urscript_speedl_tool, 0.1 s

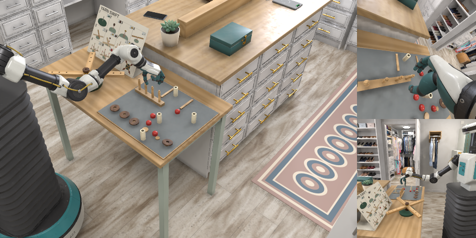R -107 1136 1480, 0 100 0, 98 0 22, 46, tips 15 16 125, 24 78 126, 6 77 125, -10 40 66, -22 39 60. Base. Camera 2088, 1 69 73, 100 -2 0

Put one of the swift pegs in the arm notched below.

speedl(in_tool([-0.047, 0.081, 0.059, -0.01, -0.02, -0.28]), a=5)
rq_move(133)
set_thumb([0.000, 0.000, 0.000])
set_index([0.000, 0.000, 0.000])
set_middle([0.000, 0.000, 0.000])
set_ring([0.000, 0.000, 0.000])
set_little([0.000, 0.000, 0.000])
set_base([0.000, 0.000, 0.00])
